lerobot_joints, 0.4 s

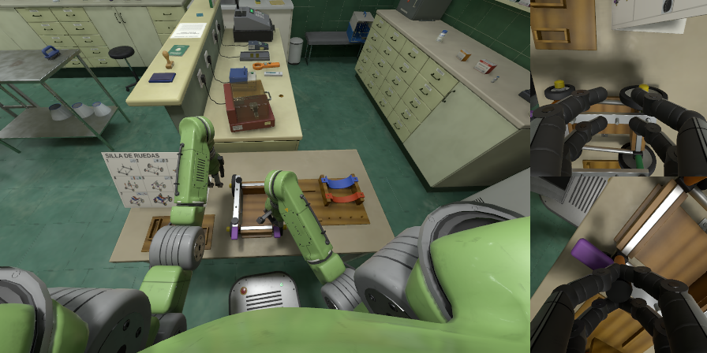R joints -23 -46 72 87 117 151 105, 339 -89 154, 0 0 -100, 82 57 0, 0, tips 20 -2 145, 18 5 145, -18 3 145, -18 -3 145. L joints -9 -10 80 43 117 151 -60, 512 128 217, 0 0 -100, 99 -11 0, 24, tips 18 20 147, 18 -20 147, -18 -20 147, -18 20 147. Torso joints 808. Base. Head -8 56. Camera 102 -10 815, 55 -8 -83, -14 -99 0
{"right_j1.pos": -22.9, "right_j2.pos": -45.8, "right_j3.pos": 72.5, "right_j4.pos": 87.1, "right_j5.pos": 117.0, "right_j6.pos": 151.3, "right_j7.pos": 105.3, "right_grip.pos": 0, "right_thumb_x.pos": 19.6, "right_thumb_y.pos": -2.4, "right_thumb_z.pos": 145.3, "right_index_x.pos": 18.4, "right_index_y.pos": 4.7, "right_index_z.pos": 144.9, "right_middle_x.pos": -18.4, "right_middle_y.pos": 2.9, "right_middle_z.pos": 144.6, "right_ring_x.pos": -18.4, "right_ring_y.pos": -2.8, "right_ring_z.pos": 145.1, "left_j1.pos": -9.2, "left_j2.pos": -9.5, "left_j3.pos": 80.1, "left_j4.pos": 43.3, "left_j5.pos": 117.5, "left_j6.pos": 150.8, "left_j7.pos": -59.6, "left_grip.pos": 19, "left_thumb_x.pos": 18.4, "left_thumb_y.pos": 20.2, "left_thumb_z.pos": 146.7, "left_index_x.pos": 18.4, "left_index_y.pos": -19.9, "left_index_z.pos": 146.7, "left_middle_x.pos": -18.4, "left_middle_y.pos": -20.2, "left_middle_z.pos": 146.8, "left_ring_x.pos": -18.4, "left_ring_y.pos": 20.2, "left_ring_z.pos": 146.7, "t1.pos": 808.1, "forward.pos": 0.0, "left.pos": 0.0, "turn_left.pos": 0.0, "pan.pos": -8.0, "tilt.pos": 56.1}

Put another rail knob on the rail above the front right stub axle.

{"right_j1.pos": -22.4, "right_j2.pos": -42.4, "right_j3.pos": 67.2, "right_j4.pos": 90.9, "right_j5.pos": 113.0, "right_j6.pos": 156.3, "right_j7.pos": 148.0, "right_grip.pos": 0, "right_thumb_x.pos": 18.5, "right_thumb_y.pos": 3.6, "right_thumb_z.pos": 142.3, "right_index_x.pos": 18.4, "right_index_y.pos": -5.7, "right_index_z.pos": 140.2, "right_middle_x.pos": -18.4, "right_middle_y.pos": -6.1, "right_middle_z.pos": 140.3, "right_ring_x.pos": -18.4, "right_ring_y.pos": 7.7, "right_ring_z.pos": 140.1, "left_j1.pos": -9.2, "left_j2.pos": -9.6, "left_j3.pos": 80.4, "left_j4.pos": 43.2, "left_j5.pos": 117.3, "left_j6.pos": 150.9, "left_j7.pos": -59.7, "left_grip.pos": 19, "left_thumb_x.pos": 18.4, "left_thumb_y.pos": 20.0, "left_thumb_z.pos": 146.2, "left_index_x.pos": 18.4, "left_index_y.pos": -20.3, "left_index_z.pos": 146.8, "left_middle_x.pos": -18.4, "left_middle_y.pos": -20.6, "left_middle_z.pos": 146.9, "left_ring_x.pos": -18.4, "left_ring_y.pos": 20.5, "left_ring_z.pos": 146.8, "t1.pos": 807.5, "forward.pos": 0.0, "left.pos": 0.0, "turn_left.pos": 0.0, "pan.pos": -7.9, "tilt.pos": 56.1}
